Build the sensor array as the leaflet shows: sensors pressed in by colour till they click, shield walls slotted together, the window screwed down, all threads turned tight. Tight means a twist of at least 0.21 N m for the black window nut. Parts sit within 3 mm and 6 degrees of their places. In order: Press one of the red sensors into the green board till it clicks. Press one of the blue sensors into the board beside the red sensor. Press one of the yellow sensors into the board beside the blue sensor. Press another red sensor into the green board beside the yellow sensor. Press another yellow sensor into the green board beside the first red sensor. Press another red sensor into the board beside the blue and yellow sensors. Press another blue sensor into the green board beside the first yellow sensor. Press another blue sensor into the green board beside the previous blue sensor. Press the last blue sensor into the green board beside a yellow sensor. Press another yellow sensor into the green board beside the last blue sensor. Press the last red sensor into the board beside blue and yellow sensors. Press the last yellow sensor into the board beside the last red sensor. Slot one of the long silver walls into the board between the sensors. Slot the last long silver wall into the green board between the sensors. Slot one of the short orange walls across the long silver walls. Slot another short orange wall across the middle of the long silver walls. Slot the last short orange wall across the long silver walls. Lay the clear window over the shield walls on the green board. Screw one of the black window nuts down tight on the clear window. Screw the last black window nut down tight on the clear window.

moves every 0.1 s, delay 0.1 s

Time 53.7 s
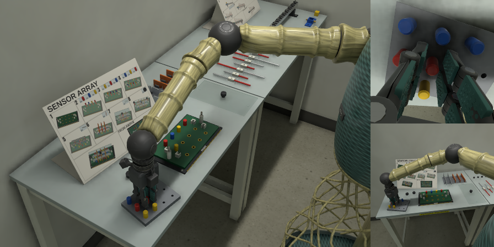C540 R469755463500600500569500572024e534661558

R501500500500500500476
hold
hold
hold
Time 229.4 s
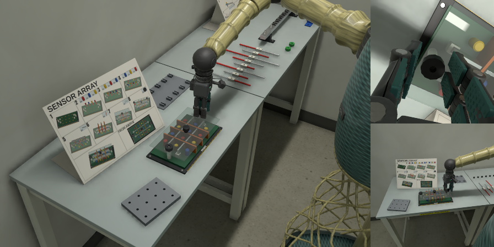C540 R518745567500600500478500402039e593655656

R500499500500448501500
R501499500500449500500
R500498500500449500500
R500500499500449500500e499500499
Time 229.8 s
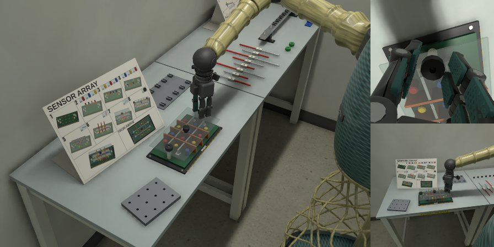C540 R518745567500600500553500415039e593654656

R500500499500449500500
R500500500500448500500
R500499500500448501500e500500500
R500500499501449501500
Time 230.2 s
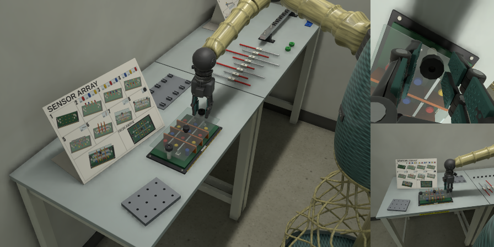C540 R518745567500600500597500477039e592653656

R500500499501449500500
R500500499500449500500e500500500
R500500500500449500500
R501500500500449500500
